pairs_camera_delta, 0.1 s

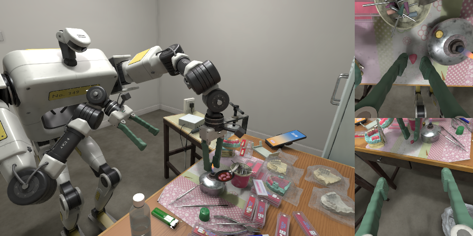R -108 78 745, 78 62 0, -28 35 -90, 110. L 125 174 706, 2 94 33, -74 23 -63, 26. Camera 453, 1 -93 -37

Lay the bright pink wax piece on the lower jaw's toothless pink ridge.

R: position x=+0 y=+0 z=+0 | L: position x=+2 y=+0 z=-1 rotation rx=+0.0 ry=+0.1 rz=-0.3
